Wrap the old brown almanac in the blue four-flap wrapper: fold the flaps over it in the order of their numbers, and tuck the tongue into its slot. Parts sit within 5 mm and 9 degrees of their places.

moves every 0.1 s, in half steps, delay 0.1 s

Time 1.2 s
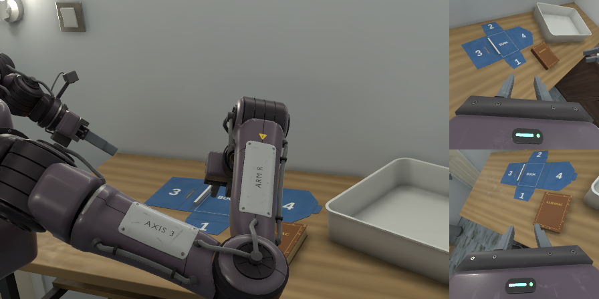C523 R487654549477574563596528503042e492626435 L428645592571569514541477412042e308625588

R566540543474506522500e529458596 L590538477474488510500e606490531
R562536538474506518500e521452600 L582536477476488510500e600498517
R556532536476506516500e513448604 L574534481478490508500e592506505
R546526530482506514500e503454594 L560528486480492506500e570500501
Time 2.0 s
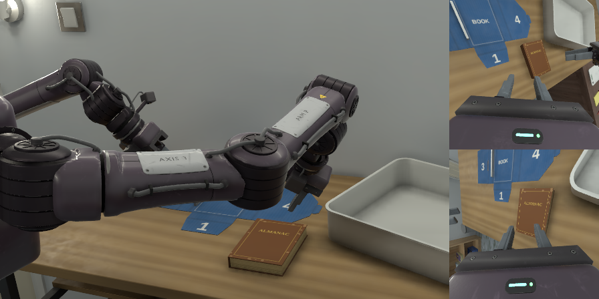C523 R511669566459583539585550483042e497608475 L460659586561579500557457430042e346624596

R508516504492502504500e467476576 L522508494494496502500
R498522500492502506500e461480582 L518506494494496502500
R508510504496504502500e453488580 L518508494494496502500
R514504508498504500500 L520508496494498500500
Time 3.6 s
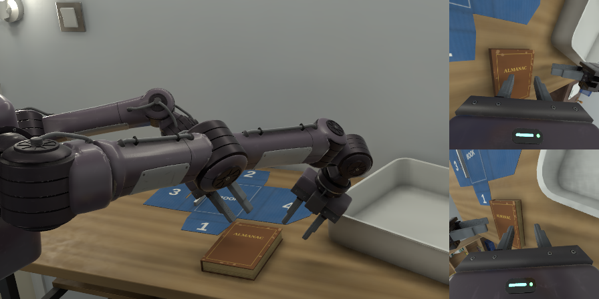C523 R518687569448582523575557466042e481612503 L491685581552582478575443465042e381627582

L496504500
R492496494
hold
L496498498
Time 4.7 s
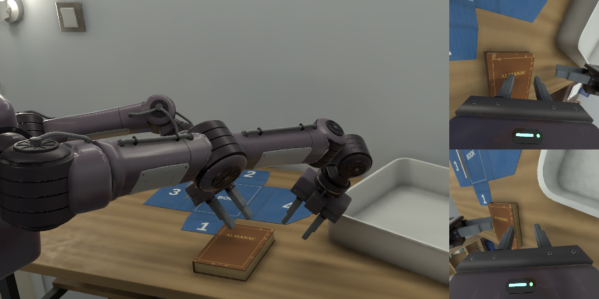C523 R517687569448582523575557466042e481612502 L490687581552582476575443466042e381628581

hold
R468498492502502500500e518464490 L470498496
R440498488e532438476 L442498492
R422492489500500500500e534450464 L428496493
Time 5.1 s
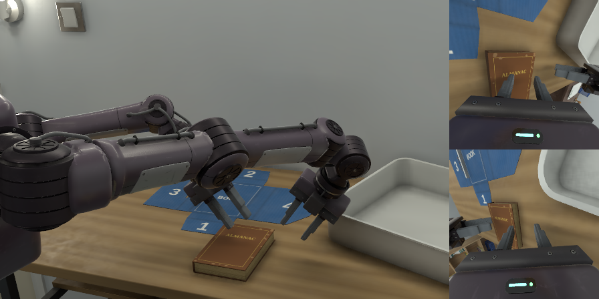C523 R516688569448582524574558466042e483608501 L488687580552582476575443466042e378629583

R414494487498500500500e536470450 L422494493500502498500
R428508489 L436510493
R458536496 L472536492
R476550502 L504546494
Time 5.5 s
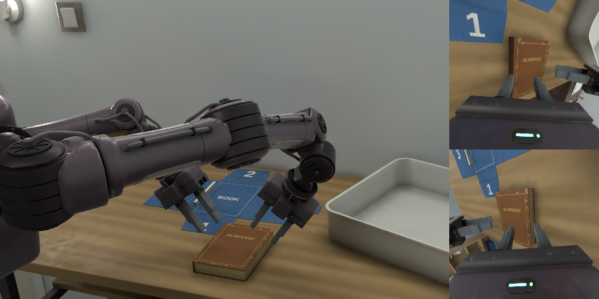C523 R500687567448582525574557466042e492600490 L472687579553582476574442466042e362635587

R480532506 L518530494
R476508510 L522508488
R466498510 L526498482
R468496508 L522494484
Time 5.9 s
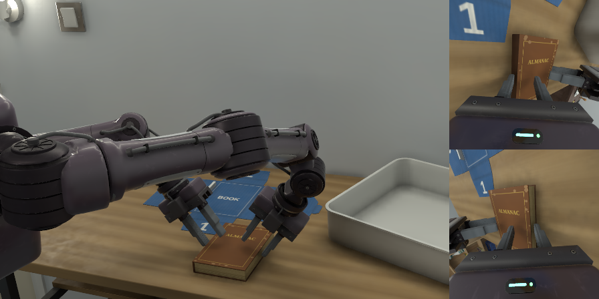C523 R495695569448582524574558465042e490604491 L476694577552582476574443466042e365637585

R468494508 L520494484
R470490510 L520488486
R470480510 L520478486
R470476502504500506500 L518470480496504492500
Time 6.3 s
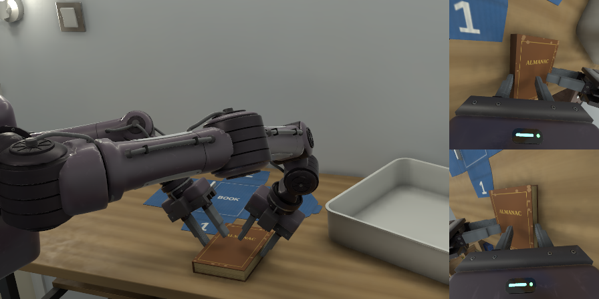C523 R495694569451584524576555464047e491603490 L476694577549584477576446465047e368636584

R464478486504508508505 L514470468496510492505
R462482472504514508500 L512474456496518490500
R462482464506518508500 L514474448496522490500
R462480462506520508500 L514474444496524492500
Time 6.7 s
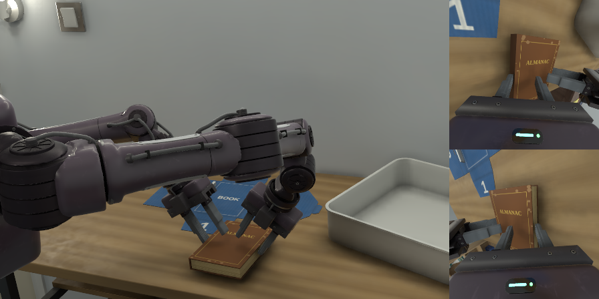C523 R493691564454584527573554458047e496601479 L476691574547584474574446459047e369634585

R462480462506522508500 L512476442494526492500
R460482464506522508500 L510478442494526490500
R460482466506522508500 L510480442494526490500
R462486470506520508500 L510484442494524492500
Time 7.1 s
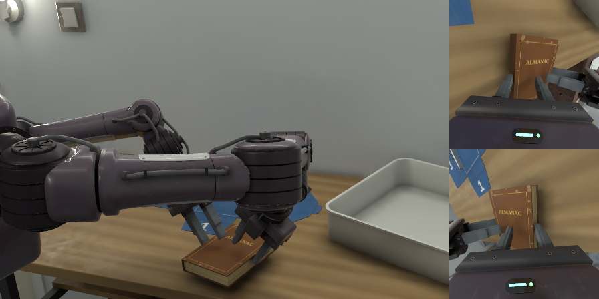C523 R491688553460584536564554445047e501602459 L476688565541584465565446446047e373632584

R466488478508516508500 L510488446494520492500
R470490490508512506500 L512488454494516492500
R474490504 L512490466
L512492474492504492500
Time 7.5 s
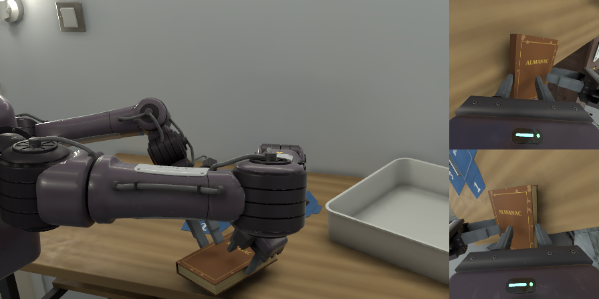C523 R488688544465584541555554436048e500603445 L475687558535585460556447437047e377630583

hold
R478490518508498506500
hold
hold
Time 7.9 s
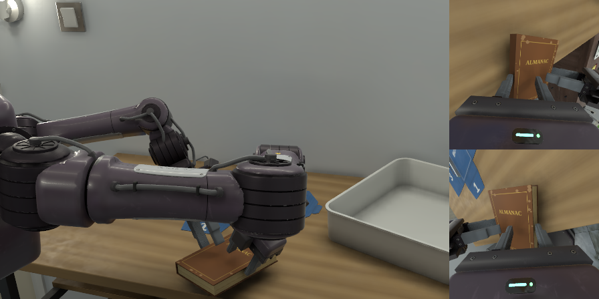C523 R488688544465584541554554435047e500603444 L475687558534584459556446437047e377630583

R478492518
hold
B501500501
B506499506
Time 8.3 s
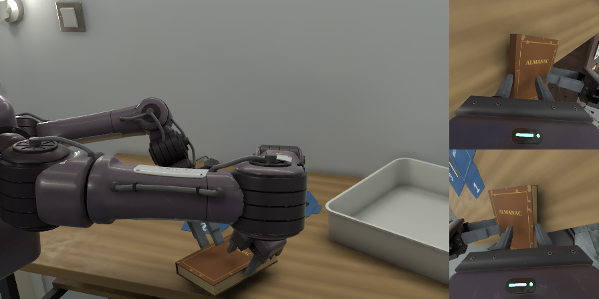C523 R488688543466584541554554435047e500603444 L475687558534584459556447436047e378630583

B513497513
B520496519
B526495525
B532493531
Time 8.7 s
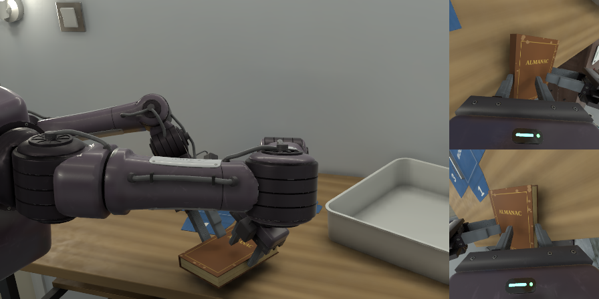C523 R490687552464584540557554438047e505603452 L476687566536584461558447439047e378630586

B537492536
B541492539
B543493541
B545492544
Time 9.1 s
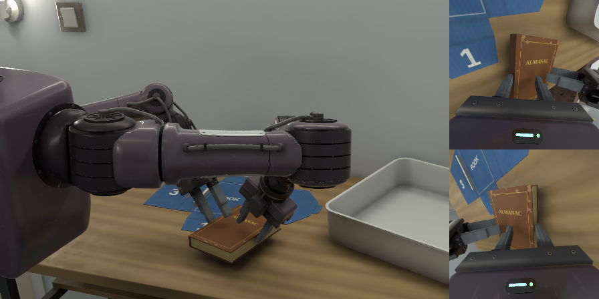C523 R494688577459584535564554445047e520603477 L479687589540585465565447446047e379629596

B546492545
B545492544
B543492542
B541492540
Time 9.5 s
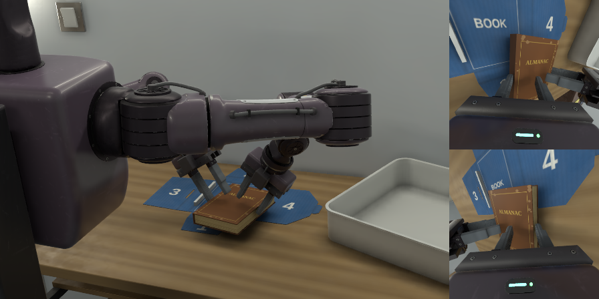C523 R495688607455584529571554454047e534603511 L478687617545584471572446456047e378630610

B537493536
B533494531
B527495526
B521496521
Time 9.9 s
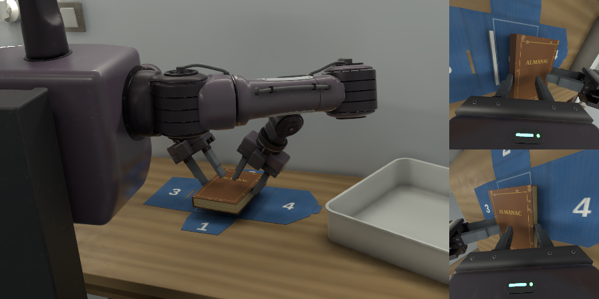C523 R493688630452584524575554462048e542603540 L475687638548584476576446464047e376630621

B514497515
B507498507
hold
hold
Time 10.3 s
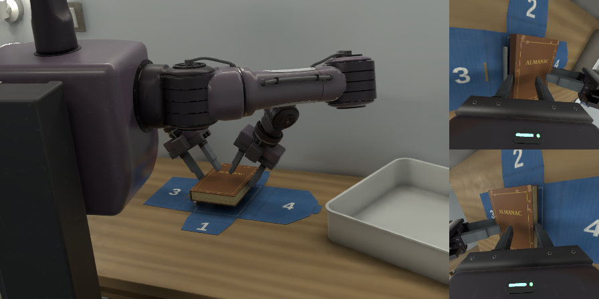C523 R491688637451584522577554465048e545603552 L473687645549584478578446466047e374630625

hold
hold
hold
hold
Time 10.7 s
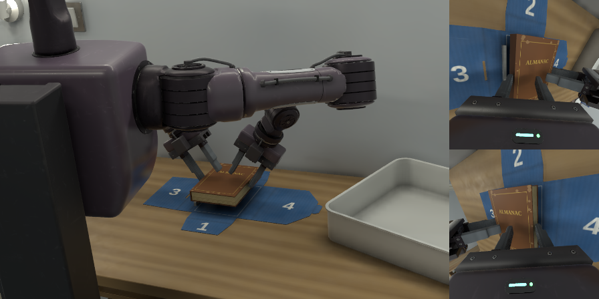C523 R491687637451584522577554465047e545603552 L473687644549584478577446466047e374630625

hold
hold
R476500506 L524500482
R480510506 L528510482
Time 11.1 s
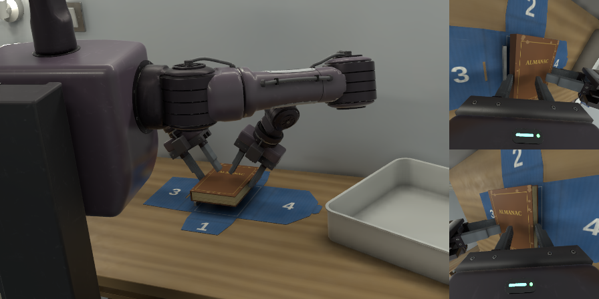C523 R491688637451584522577554465047e545603552 L473687645549584478577447466047e374630625

R478514506 L526514482
R474514508 L522514484
R470510510 L518510486
R468504510 L516504486
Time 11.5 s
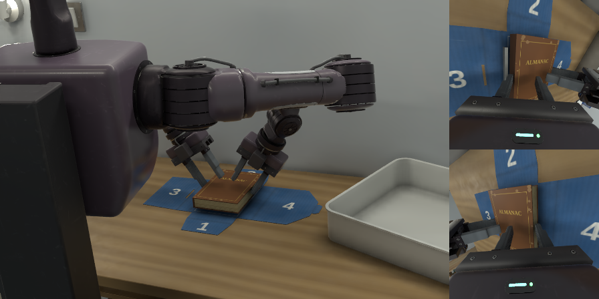C523 R492693637451584522577554465047e544605553 L474692644549584478577446466047e375631624

R468502510 L516502486
R474500508 L516500486
R490496500 L502496492
R506494492504500508518 L488492500498502490510
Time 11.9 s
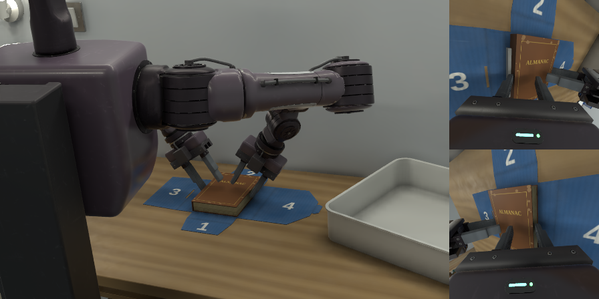C523 R492694637451584523577554465046e544606554 L473694645549584478577446466046e375632624

R508490492496512506500 L480482504506514492512
R508488494488526502500 L478474504512524496500
R504486498486530500500 L482476494514528496500
R502486498486530500500 L484482482516530496500
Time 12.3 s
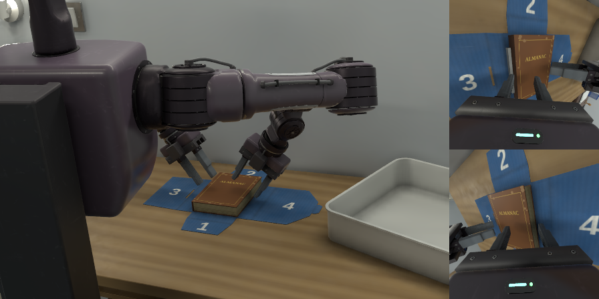C523 R494692636451584525570554454065e545606550 L470690645550583476570445454044e372631625

R502486498486532500500 L486490472516530498500e490480510
R502488498484532500500 L488496464516530498500e492482510
R502488500484530500500 L488498464516530496500
R500490502486530500500 L490500464516530496500
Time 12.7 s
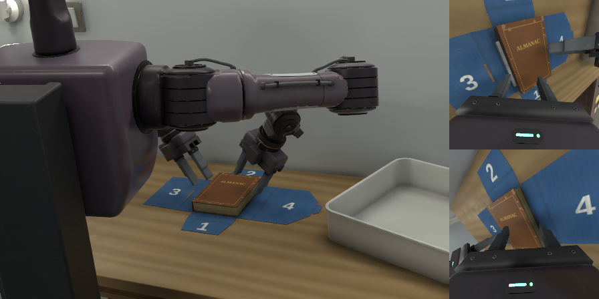C523 R495690636458587526556547432065e545605550 L468688639546585476555451432056e368627627

R500494504486530498500 L488500464516530498500
R500496506486530500500 L488498462516530498500
R500498508486532500500 L490498462516530498500
R500500508484532498500 L490498464516530498500
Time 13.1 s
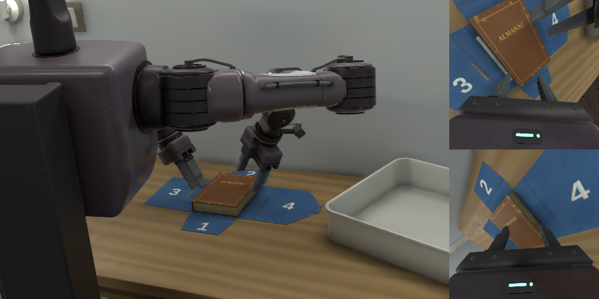C523 R495689637464590525538539416065e545605551 L466689631542588476536460416056e366627627

R498500508484530498500 L490498464516530498500
R498502512486530500500e488498534 L490498466516530496500
R498502512486530500500 L490500464516530496500
R498502510486530498500 L492500464516528498500e502484506
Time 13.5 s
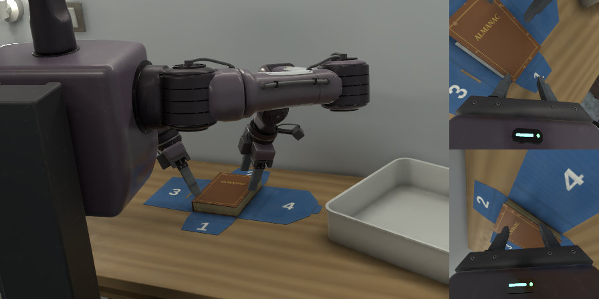C523 R495690640470593522516528405065e543605557 L464688623538590478514471405056e365626627

R496502508484530498500 L496500466516528498500e506474510
R498502510484532500500 L500502468516530498500e512480508
R498502510486532500500 L504506470516530498500
R498502510486530500500 L510508472516530496500
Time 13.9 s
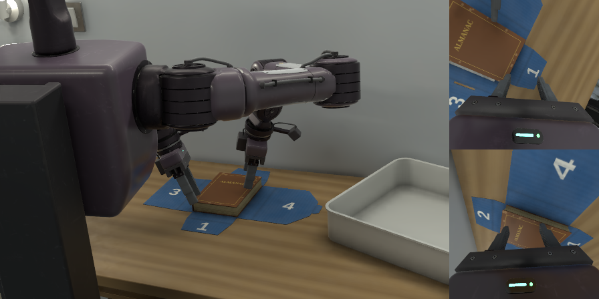C523 R495691643475595517492516402065e540606563 L464689616535592482492483402056e366622629

R498502510486530498500 L516510474516530496500
R498502508486530498500 L520512476516530498500
R496502508486530500500 L522512476516530498500
R496504508486528500500 L520514478516528498500
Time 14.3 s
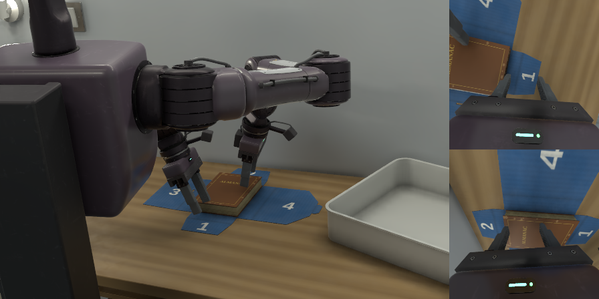C523 R495692645480597512469505405065e536607569 L469692611533593485469496405056e372621629

R498512504490518498500 L510532486510516498500
R498520500 L500548496
R498520500500500500500 L496542498
R496514498 L496524498
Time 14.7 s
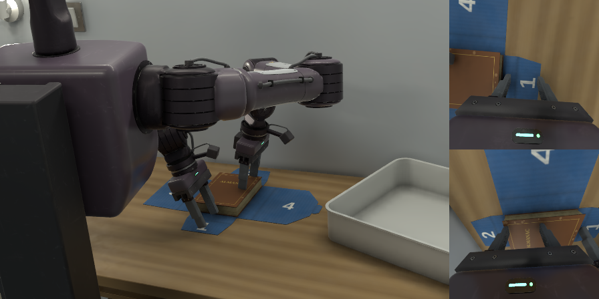C523 R495695646481598508459500409064e533608573 L471700609532594488459502409056e376623628

R492514492 L494512492
R486514484 L486508486
R476514474 L478508476
R470514466 L470508470
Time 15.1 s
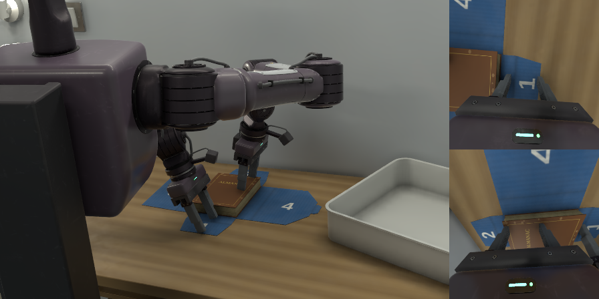C523 R494695645481598509459500409063e533609573 L470701607533594488460502409055e375624627

R468514460 L466508466
R468514460 L468508468
R474514466 L474508474
R482514474 L480506482
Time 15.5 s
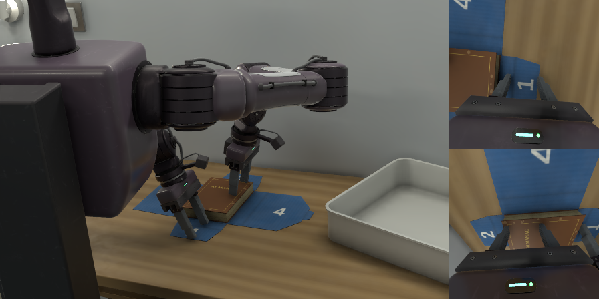C523 R488695639481598508459500409064e535610570 L465701601533594488460502408055e371626627

R492512488 L486496486
R496512494 L490484488502502500500
R498510496 L492482484504500498500
L488492478
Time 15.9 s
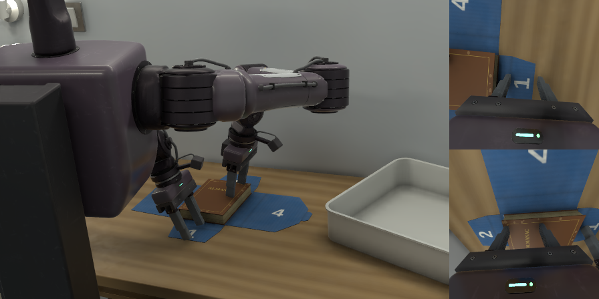C523 R487695637481598508459500409064e536610569 L462699598533594488459503409056e370626627

L492504484502500500500
L496508496
L498512502
L500512502
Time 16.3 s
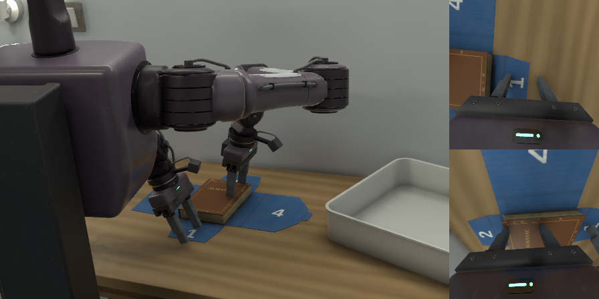C523 R487695637481598508459500409064e536610569 L461701595533594490459504409056e369626627

L500508500
hold
hold
L502492506
L504482512
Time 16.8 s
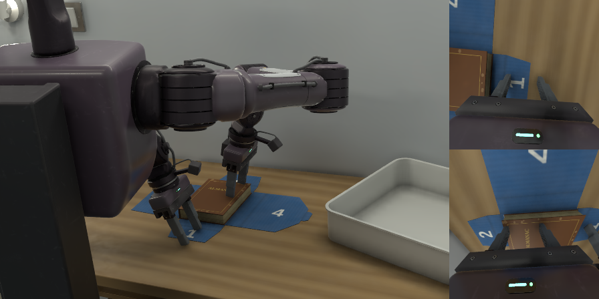C523 R487695637481598508459500409064e536610569 L461702595533594489459504409056e369627627

L510486522500502498500
L512500524
L506512516500500500500
L500518506
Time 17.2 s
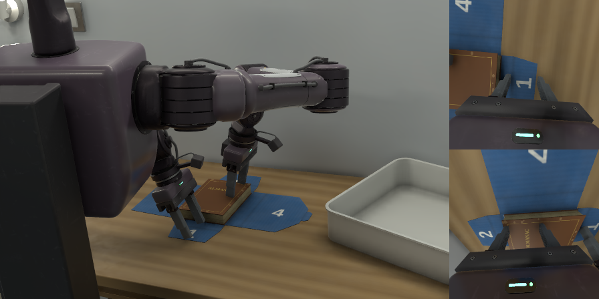C523 R487695637481598508459500409064e536610569 L463700600533594489458504409056e370625628

R500510500 L498512500
R502510504e496500506 L498508500
R506510508e496496508
R508510510 L498508500
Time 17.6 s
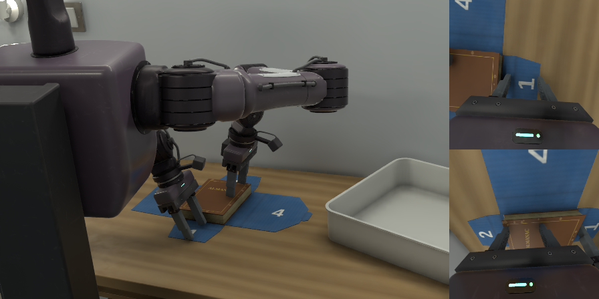C523 R487695637481598508459500409064e535610569 L464701600533594489458504409056e370626627

R504510504
R498510494 L498506498
R496510492 L496494496
L494482490
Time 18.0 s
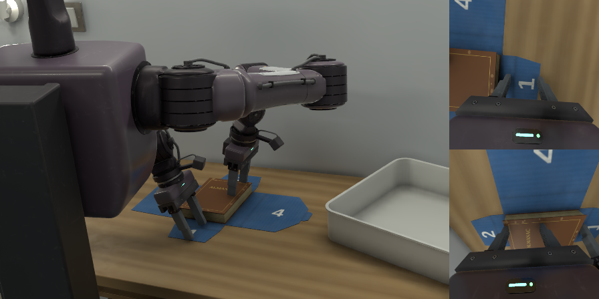C523 R488695639481598508459500409065e535609570 L464701601533594488459503409056e370626627

L490484484
L488494480
L492504486
L498510496
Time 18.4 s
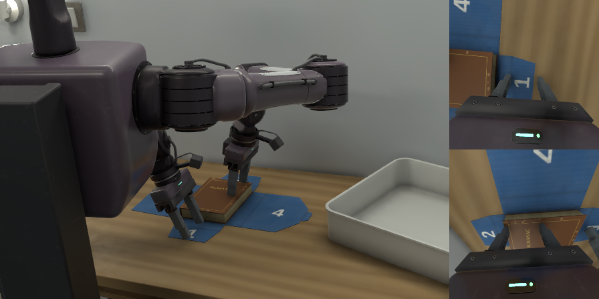C523 R488695639481598509459500409064e535609570 L462699598533594489459504409056e369625628

L498512498
L498510498
L498506500
hold
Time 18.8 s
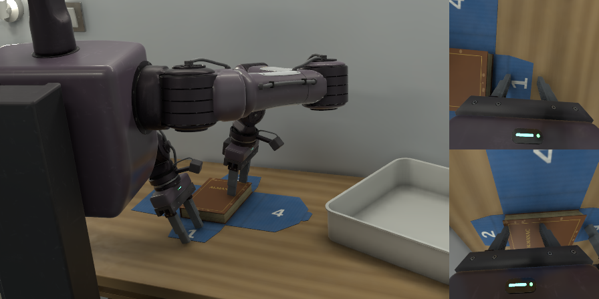C523 R488695639481598509459500409064e535609570 L462702597533594489459504409056e369626627

hold
L506502514
L510498524
L508492520
L502486504
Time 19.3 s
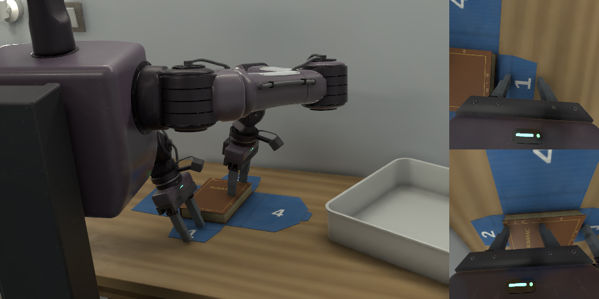C523 R488695639481598508459500409064e535609570 L463702599533594488458503409057e370626627

L496490494
L490500484
L494508490
L500510502
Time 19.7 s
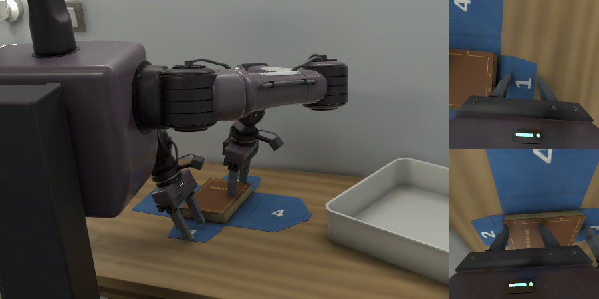C523 R488695639481598509459500409064e535609570 L463700599533594489459504409056e370626627

L502504508
L504496510
L504488508
L502480508502500498500
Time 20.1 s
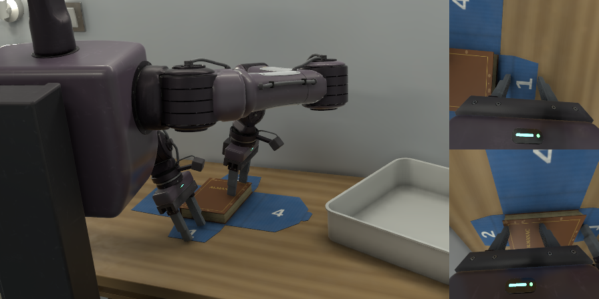C523 R488695639481598509459500409064e535609570 L463701599533594489458503409057e370626627

L498478500510500496500
L498478500520500492500
L500476502522500490500
L502478508520500490500
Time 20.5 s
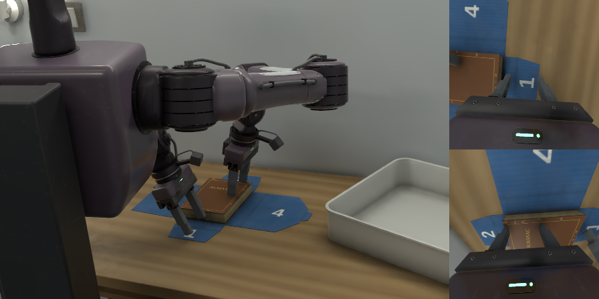C523 R488695639481598509459500409064e535609570 L464697601536593496459512410056e370624628

L502482512512500492500
L502486516504500494500
L500484518500502494500
L500478520498502492500
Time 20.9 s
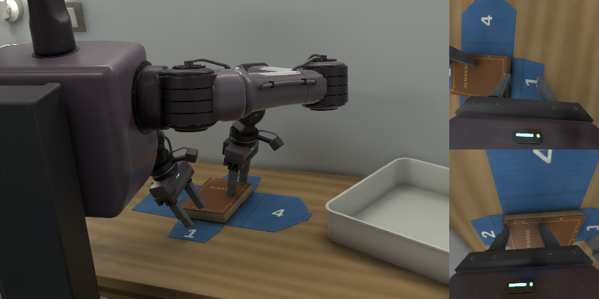C523 R488695639481598509459500409064e535609570 L464693603541591505460523411056e368622629

L500472526496502492500
L500472534496502492500
L502474540494502490500
L502478542492504488500
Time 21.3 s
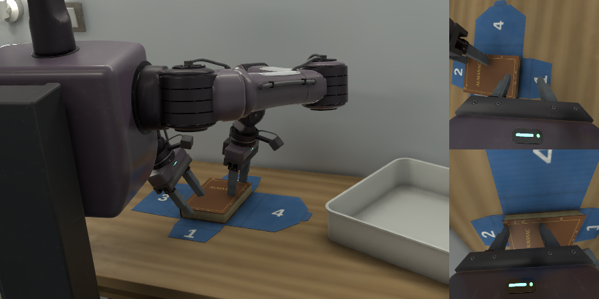C523 R488695639481598508459500409064e535609570 L465687609547588503460524412056e361620630

L500482546490504488500
L502490548488502490500
L506498548488502492500
L506506546488502494500
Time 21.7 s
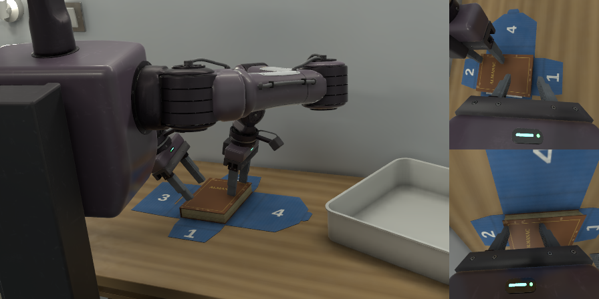C523 R488695639481598508459500409064e535609570 L465684620554584495460520411056e354619629

L506514542486502496500
L506520536486502498500
L506524526486500500500
R498508498 L502526516488500502500
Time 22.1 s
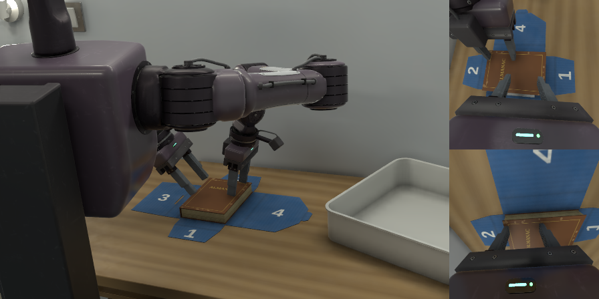C523 R488695639481598508459500409064e535609570 L467687630556581485458512410056e355620629

R502490524 L500526508494500500500
R508472558498500502500 L500522504498500500500
R507474586496500502500e447476574 L498518502
R505492596496500502500e427476587 L498514498
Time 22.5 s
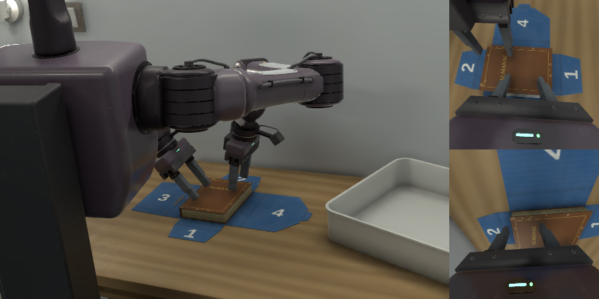C523 R489692645480598507459499409065e532608574 L468692632556581480458507409056e357622629

R503518592e413492587 L496508498
R505536578498500500500e401502575
R504540544e426512549
R502534514e464518516
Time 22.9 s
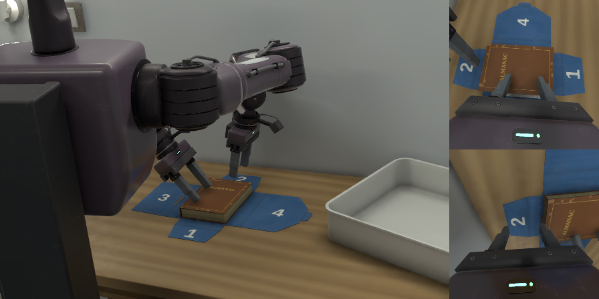C523 R490696665479598504459495409065e514605592 L468693632556580480458506409056e358622629

R502526498502502500500e484518504
R500518494e488512502
hold
R498504496
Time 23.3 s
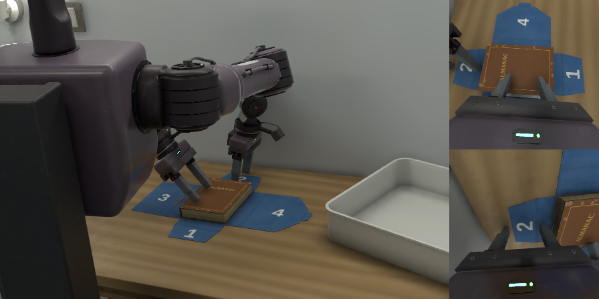C523 R490702667479598505459495409064e510608594 L468693632556580480458506409056e357622629

hold
hold
R496492492 L488488470504498510500
R494482488 L482472440508498520500
R492484482500500500500 L485472420510500522500
